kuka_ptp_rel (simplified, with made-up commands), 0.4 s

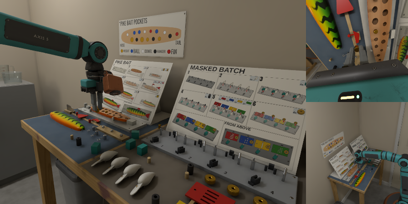R joints 49 5 96 0 78 88, 487 -489 77, -1 -1 -100, 69 -73 0, 14. Base. Camera -267 -637 300, 96 -11 -26, -11 -99 3

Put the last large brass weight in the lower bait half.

PTP_REL {A1 -3.28, A2 4.59, A3 -5.24, A4 -0.01, A5 0.61, A6 3.28}
GRIP(0.1)
